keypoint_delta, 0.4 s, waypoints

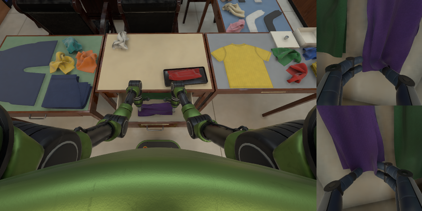R 122 973 370, 0 100 7, 9 -7 99, 28, tips 0 -23 145, 12 22 147, -12 22 147. L -145 974 376, 0 100 7, 9 7 -99, 28, tips 0 23 145, 12 -22 146, -12 -22 146. Base. Head 0 69. Camera 1638, 0 93 36, 100 0 0

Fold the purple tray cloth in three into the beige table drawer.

R498479496500501498501499507t500500500i500501500m500500500 L500478495500501507500500498t500501500i500500500m500500500 B500500500 E502500
